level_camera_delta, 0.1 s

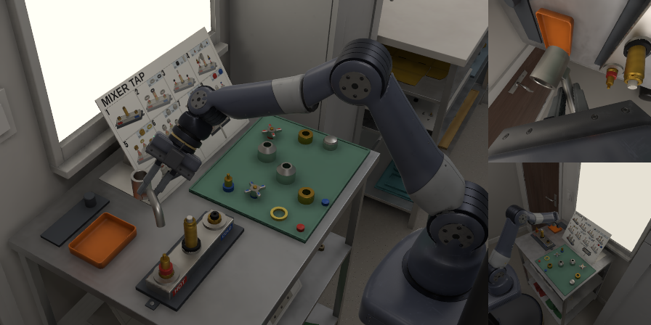R -195 888 929, -57 66 -48, 81 55 -20, 17. Base. Camera 1917, 1 65 76, 100 -1 0

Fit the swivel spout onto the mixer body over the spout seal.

R561486473499466499483 B500500500
